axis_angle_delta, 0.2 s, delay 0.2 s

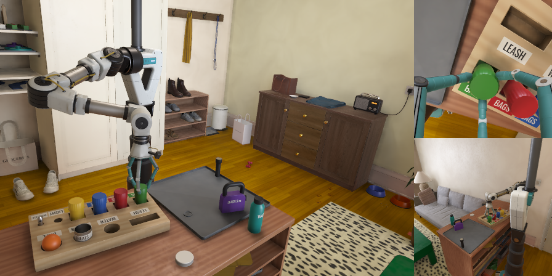R 420 -353 100, -1 0 -100, -35 -94 0, 45, tips 0 -27 198, 26 16 199, -26 14 199. Base. Camera 1262 -1061 738, -56 75 -35, 78 62 8

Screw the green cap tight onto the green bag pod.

position: 0.0 0.0 0.0; rotation: 0.05 0.00 -1.00 1.7; gripper: 3.3; thumb: 0.0 0.0 0.0; index: 0.1 0.0 0.1; middle: -0.1 0.0 0.1
base: 0.0 0.0 0.0
